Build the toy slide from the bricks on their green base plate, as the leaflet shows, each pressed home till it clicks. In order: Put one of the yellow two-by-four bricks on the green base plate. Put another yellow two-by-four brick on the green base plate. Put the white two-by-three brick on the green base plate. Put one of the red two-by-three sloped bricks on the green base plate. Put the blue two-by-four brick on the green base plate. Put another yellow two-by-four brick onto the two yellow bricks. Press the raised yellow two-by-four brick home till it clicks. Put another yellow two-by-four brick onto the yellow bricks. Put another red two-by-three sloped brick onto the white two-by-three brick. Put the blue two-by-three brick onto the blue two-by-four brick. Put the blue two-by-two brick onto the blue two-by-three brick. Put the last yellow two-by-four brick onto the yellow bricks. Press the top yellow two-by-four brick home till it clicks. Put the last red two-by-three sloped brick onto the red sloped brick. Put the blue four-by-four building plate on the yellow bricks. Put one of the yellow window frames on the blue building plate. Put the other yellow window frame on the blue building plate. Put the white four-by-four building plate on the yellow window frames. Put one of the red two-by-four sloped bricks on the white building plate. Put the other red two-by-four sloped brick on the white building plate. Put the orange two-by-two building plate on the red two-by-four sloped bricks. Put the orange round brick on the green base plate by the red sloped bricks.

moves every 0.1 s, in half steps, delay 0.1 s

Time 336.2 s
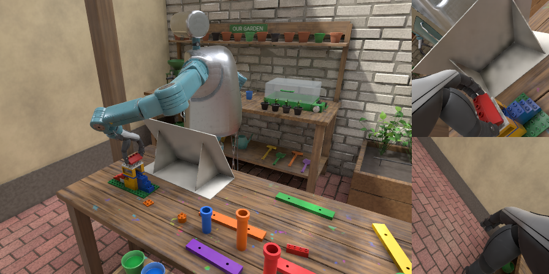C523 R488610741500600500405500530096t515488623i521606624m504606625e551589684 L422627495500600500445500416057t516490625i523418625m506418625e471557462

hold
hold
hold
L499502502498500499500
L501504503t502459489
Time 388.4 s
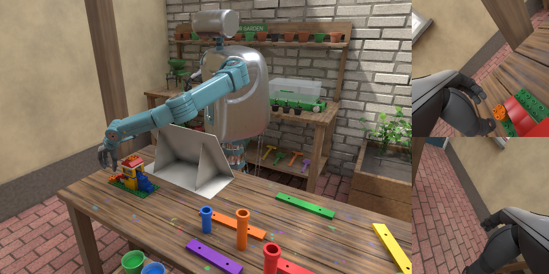C523 R480610726499600500400499505096t515488623i521606624m504606625e555589686 L393640502499600498582500443039t515480624i524426626m507426625e478568474

L548430438501512499500t500511500i500489500m500489500
L564438445500512500500t500516500i500484500m500485500
L577444452500512500500t500518500i500483500m500483500
L580448452501512499500t500518500i500483500m500483500
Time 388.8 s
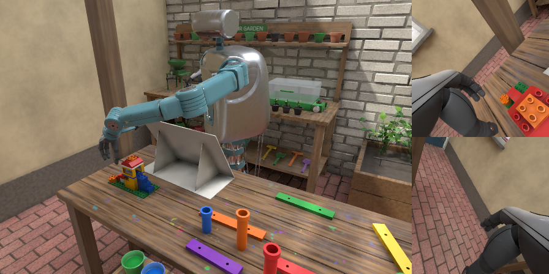C523 R480610725499600500400499505096t515488623i521606624m504606625e555589686 L402625490498600498577500436060t515490624i524416626m507415625e488560464

L574450446501514499500t500516499i500485499m500484500
L564454445501514499500i499491498
L555460448500510497500
L546468455499508499500
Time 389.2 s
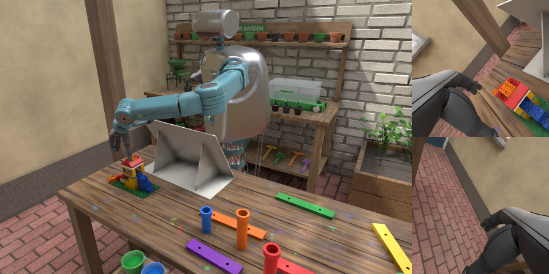C523 R480610725499600500400499505096t515488623i521606624m504606625e555589686 L418614479498600499570501429096t515511624i524397625m507395626e504556455

L537474464500506500500
L525484477501504499500
L511492488
hold
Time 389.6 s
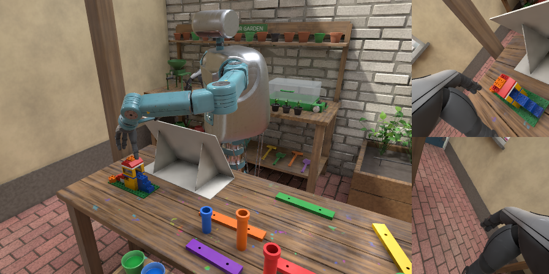C523 R480610725499600500400499505096t515488623i521606624m504606625e555589686 L426608472498600499567500426096t515512623i523397625m507394626e511555453

Li501497499
hold
hold
hold
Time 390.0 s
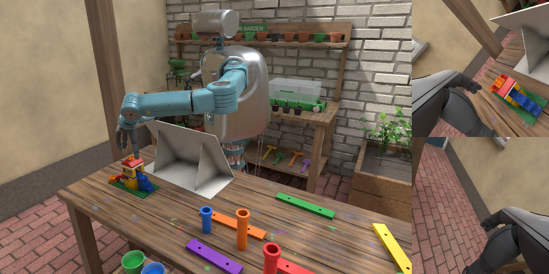C523 R480610725499600500400499505096t515488623i521606624m504606625e555589686 L426608471499600499567500426096t515512623i524396625m507394626e511555453

hold
hold
hold
hold
